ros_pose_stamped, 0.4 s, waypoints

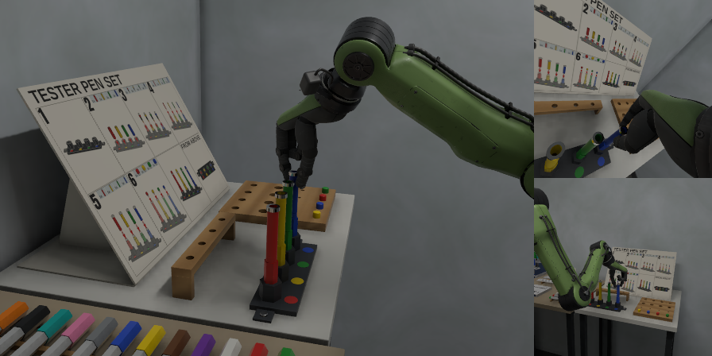R 461 -312 981, 3 -1 -100, 80 -61 3, 8, tips 16 31 125, 16 64 126, 6 44 71, -10 41 64. Camera 269 366 1208, 31 -90 -31, -94 -34 3
pose: {position: {x: 0.4605, y: -0.3122, z: 0.9812}, orientation: {x: 0.896, y: 0.444, z: 0.009, w: 0.009}}
gripper: {position: 0.0078}
thumb: {thumb_x: 0.0159, thumb_y: 0.0310, thumb_z: 0.1248}
index: {index_x: 0.0158, index_y: 0.0636, index_z: 0.1258}
middle: {middle_x: 0.0062, middle_y: 0.0441, middle_z: 0.0715}
ring: {ring_x: -0.0098, ring_y: 0.0407, ring_z: 0.0642}

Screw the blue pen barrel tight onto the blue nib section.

pose: {position: {x: 0.4604, y: -0.3123, z: 0.9821}, orientation: {x: 0.896, y: 0.444, z: 0.010, w: 0.009}}
gripper: {position: 0.0004}
thumb: {thumb_x: 0.0038, thumb_y: 0.0385, thumb_z: 0.1240}
index: {index_x: 0.0268, index_y: 0.0559, index_z: 0.1249}
middle: {middle_x: 0.0061, middle_y: 0.0440, middle_z: 0.0710}
ring: {ring_x: -0.0098, ring_y: 0.0407, ring_z: 0.0634}
